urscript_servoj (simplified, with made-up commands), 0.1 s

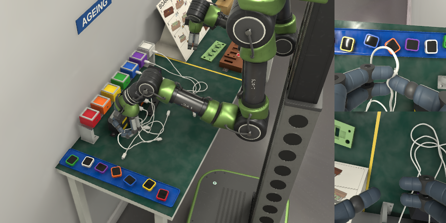R joints 0 -22 131 -39 -95 -105, 338 -288 157, 8 1 -100, -15 99 0, 23, tips 0 -21 129, 12 19 130, -12 19 130. L joints 0 -13 123 -8 -66 162, 450 278 161, 7 32 -94, 98 -20 0, 0, tips 0 6 129, 12 -5 131, -12 -5 131. Torso joints 777. Base. Camera 36 1174 1292, 19 -67 -72, -96 -27 0
right: servoj([0.0012, -0.3917, 2.2819, -0.6776, -1.6605, -1.8387])
right: rq_move(209)
right: set_thumb([0.000, -0.021, 0.129])
right: set_index([0.012, 0.019, 0.130])
right: set_middle([-0.012, 0.019, 0.130])
left: servoj([-0.0048, -0.2347, 2.1394, -0.1347, -1.1516, 2.8275])
left: rq_move(255)
left: set_thumb([0.000, 0.006, 0.129])
left: set_index([0.012, -0.005, 0.131])
left: set_middle([-0.012, -0.005, 0.131])
set_torso([0.777])
set_base([0.000, 0.000, 0.0000])

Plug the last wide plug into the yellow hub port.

left: servoj([-0.0224, -0.2344, 2.1526, -0.1516, -1.1663, 2.8351])
left: set_thumb([0.000, 0.001, 0.126])
left: set_index([0.012, -0.001, 0.129])
left: set_middle([-0.012, 0.000, 0.128])
set_base([0.000, 0.000, -0.0001])
